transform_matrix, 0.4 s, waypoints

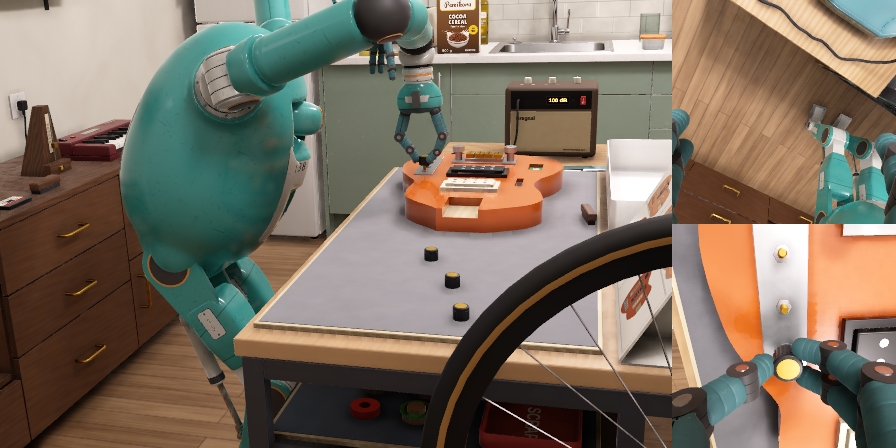R 405 -68 948, 5 -3 -100, 99 -13 5, 12, tips 0 -14 145, 12 14 146, -12 15 147. L 289 452 1054, 0 0 -100, 34 -94 0, 126, tips 0 75 145, 12 -74 147, -12 -74 147. Base. Camera 468 -1771 1324, -14 95 -29, 99 13 -4
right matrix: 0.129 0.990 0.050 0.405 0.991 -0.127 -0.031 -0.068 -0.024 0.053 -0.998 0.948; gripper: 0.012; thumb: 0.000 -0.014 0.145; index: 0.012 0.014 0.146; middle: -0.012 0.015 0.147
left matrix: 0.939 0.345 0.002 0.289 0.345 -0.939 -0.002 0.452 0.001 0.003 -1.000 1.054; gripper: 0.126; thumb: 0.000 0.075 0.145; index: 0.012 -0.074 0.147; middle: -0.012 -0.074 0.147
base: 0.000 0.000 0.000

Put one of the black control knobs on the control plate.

right matrix: -0.097 0.994 0.056 0.405 0.995 0.098 -0.019 -0.069 -0.024 0.054 -0.998 0.943; gripper: 0.000; thumb: 0.000 -0.005 0.142; index: 0.012 0.006 0.144; middle: -0.012 0.006 0.143
left matrix: 0.939 0.343 0.003 0.289 0.343 -0.939 -0.003 0.452 0.002 0.003 -1.000 1.055
base: 0.000 0.000 0.001
